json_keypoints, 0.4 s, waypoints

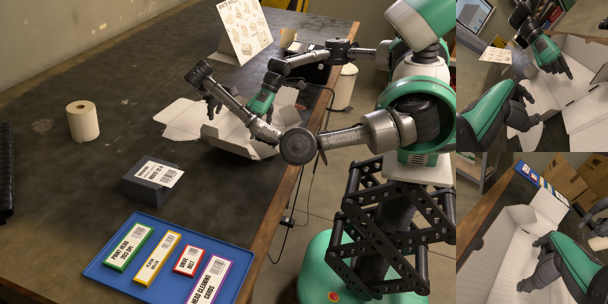R 482 62 43, 0 -1 -100, 27 96 -1, 59, tips 15 -5 124, 15 94 127, 6 44 74, -10 40 66, -21 39 59. L 612 164 127, 12 -10 -99, 9 99 -9, 13, tips 15 -27 124, 15 -67 126, 7 -44 73, -10 -40 65, -22 -39 59. Base. Camera 205 1149 748, 27 -76 -59, -93 -37 5
{"right": {"points": [482.0, 63.2, 163.2, 471.0, 23.7, 43.6, 492.5, 99.9, 42.7], "thumb": [15.3, -5.2, 124.2], "index": [15.3, 94.4, 126.9], "middle": [6.3, 43.7, 74.0], "ring": [-9.8, 39.9, 66.1], "little": [-21.2, 38.7, 59.2]}, "left": {"points": [597.3, 176.3, 245.9, 613.2, 180.7, 125.9, 610.1, 147.7, 128.9], "thumb": [14.7, -27.2, 123.9], "index": [15.3, -66.9, 125.7], "middle": [6.7, -44.0, 72.5], "ring": [-10.1, -40.4, 65.2], "little": [-21.7, -38.9, 59.3]}, "base": [0.0, 0.0, 0.000]}

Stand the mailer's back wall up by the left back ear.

{"right": {"points": [482.3, 63.3, 162.6, 470.8, 23.6, 43.1, 492.4, 100.4, 42.1], "thumb": [15.3, -4.9, 124.6], "index": [15.2, 98.2, 125.6], "middle": [6.3, 43.7, 74.1], "ring": [-9.9, 40.0, 65.4], "little": [-20.9, 38.7, 59.2]}, "left": {"points": [623.7, 174.3, 223.3, 640.6, 179.4, 103.4, 637.7, 146.6, 106.2], "index": [14.8, -66.6, 124.8], "middle": [5.7, -44.0, 74.5], "ring": [-10.1, -40.4, 65.7], "little": [-21.1, -39.5, 58.7]}, "base": [0.1, -0.2, 0.001]}
